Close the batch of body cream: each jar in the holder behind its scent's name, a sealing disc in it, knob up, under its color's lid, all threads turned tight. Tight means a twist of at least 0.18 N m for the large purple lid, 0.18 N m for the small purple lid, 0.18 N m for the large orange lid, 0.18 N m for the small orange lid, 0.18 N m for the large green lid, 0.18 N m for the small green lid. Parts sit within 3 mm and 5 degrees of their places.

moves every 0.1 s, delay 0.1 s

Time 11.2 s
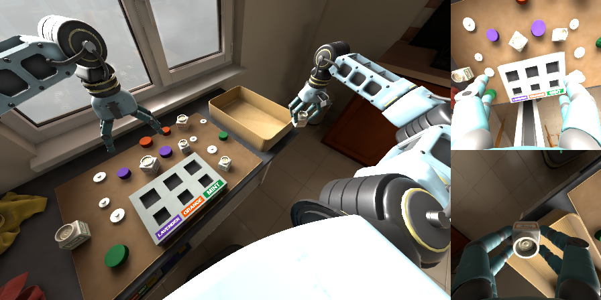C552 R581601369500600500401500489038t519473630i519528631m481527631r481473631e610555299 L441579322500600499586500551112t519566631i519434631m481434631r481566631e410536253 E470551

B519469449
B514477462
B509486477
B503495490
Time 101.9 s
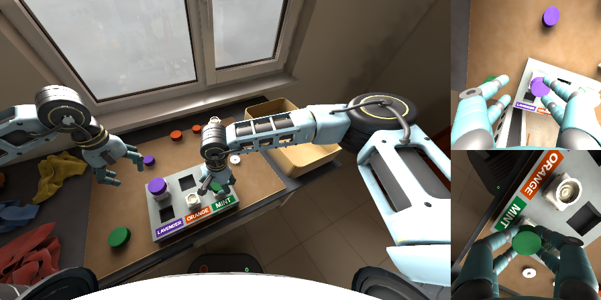C552 R498623305500600500411500546021t519483630i519520630m481521630r481481630e573551301 L430600305500600500573499568051t519534631i519466631m481466631r481534631e379554249 E500551

R501500499500566500500
R501500499500572500500t499513495i501478491m501478491r501521491
R501500499499574500500
R501500499499575500500i501478491m501477491r501521492
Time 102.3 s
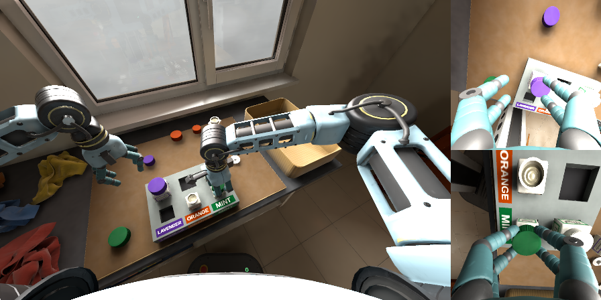C552 R498623305500600500450500587021t519483630i519520630m481521630r481481630e573551301 L430600306500600500573499568051t519534631i519466631m481466631r481534631e379554249 E500551

R502501499499575500500i501478491m501477491r501521492
R502501499500567500500i501478491m501478491r501521492
R502501498500553500500i501478491m501478491r501521492
R501501498500539500500i501478491m501477490r501521491
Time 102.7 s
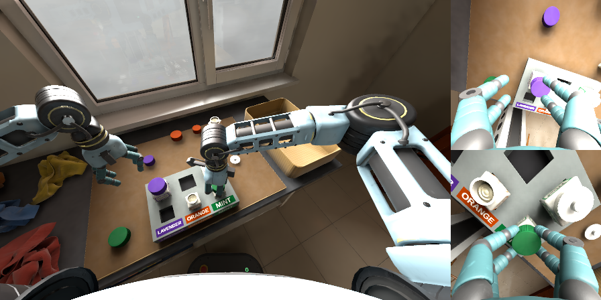C552 R498623305499600499533501594021t519482630i519520630m481521630r481481630e573552301 L430600305500600500573499568051t519534631i519466631m481466631r481534631e379554249 E500551

R501501498500530500500i501478491m501477490r501521491
R502501498500527500500i501478491m501477491r501521492
R502500498500525500500i501478491m501478491r501521492
R502501498500533500500i501478491m501477490r501521491
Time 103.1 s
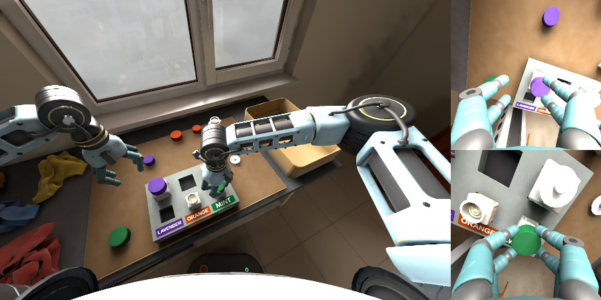C552 R498623305499600500563501578021t519482630i519520630m481521630r481481630e573552301 L430600305500600500573499568051t519534631i519466631m481466631r481534631e379554249 E500551

R502501499499546500500i501479491m501477490r501521491
R501501499499560500500t499513496i501479491m501477491r501521491
R502501499499569500500i502479491m502478491r502521491
R501501498500573499500i502479491m502478490r502521491
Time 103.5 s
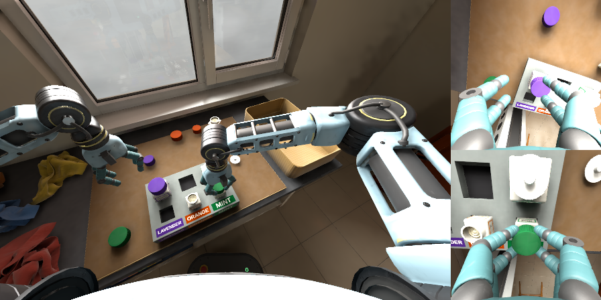C552 R498623305499600499592501539021t519482630i519520630m481520630r481481630e574552301 L430600305500600500573499568051t519534631i519466631m481466631r481534631e379554249 E500551

R502501498500574499500i502479492m502478491r502521491
R501501498500575499500i502479492m502478491r502521491
R502500498499575500500i502479492m502478491r502521491
R501501498499575500500i502480492m502478491r502521491
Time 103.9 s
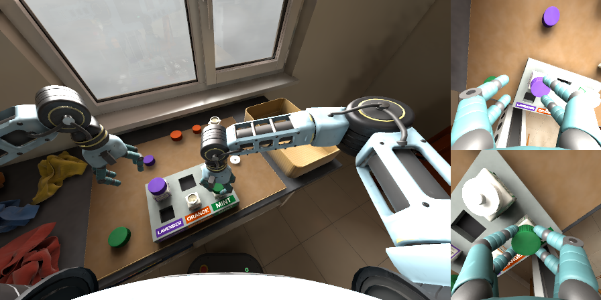C552 R498624305500600500593500463021t519482630i519519630m481520630r481480630e573553301 L430600305500600500573499568051t519534631i519466631m481466631r481534631e379554249 E500551

R501501498499575500500i502480492m502478491r502521491
R501500498499567500500i502480492m502478491r502522491
R501500498499553500500i502480492m502478491r502522491
R501501498499539500500t499514495i502480492m502478491r502522491
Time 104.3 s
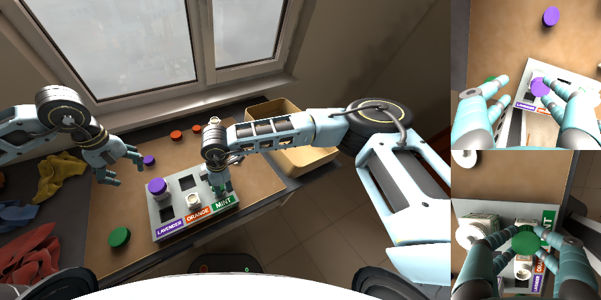C552 R498624305499600500541500409021t519482630i519519630m481520630r481480630e574553301 L430600305500600500573499568051t519534631i519466631m481466631r481534631e379554249 E500551

R501501498500530499500i502480492m502478491r502522491
R501501498500526499500i502480492m502478491r502522491
R501501498500525500500i502480492m502478491r502522491
R501501498499532500500i502480492m502478491r502522491
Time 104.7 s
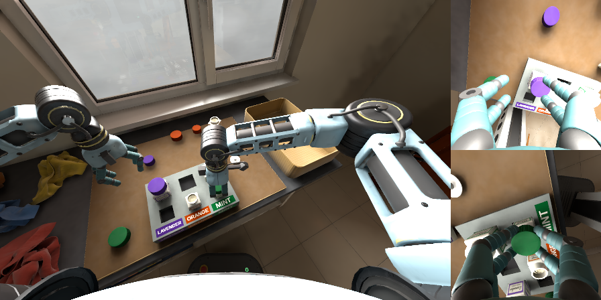C552 R498624305500600500508500400021t519482630i519519630m481520630r481480630e573554301 L430600305500600500573499568051t519534631i519466631m481466631r481534631e379554249 E500551

R501501498499546500500i502480492m502478491r502522491
R501501498499560500500i502480492m502478491r502522491
R501501498499569500500i502480492m502478491r502522491
R501501498499565500500i502480492m502478491r502522491
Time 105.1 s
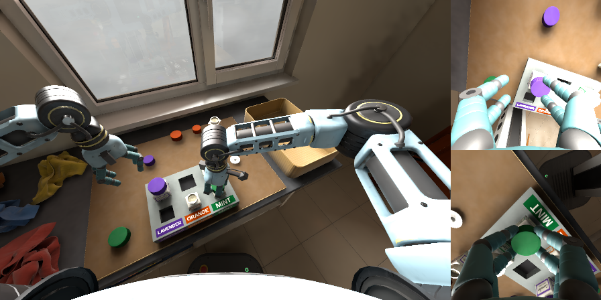C552 R498624305500600500461500408021t519482630i519519630m481520630r481480630e573554301 L430600305500600500573499568051t519534631i519466631m481466631r481534631e379554249 E500551

R501500498499552500500i502480492m502478491r502522491
R501500498500539500500i502480492m502478491r502522491
R501500498500530500500i502480492m502478491r502522491
R501501498500527500500i502480492m502478491r502522491
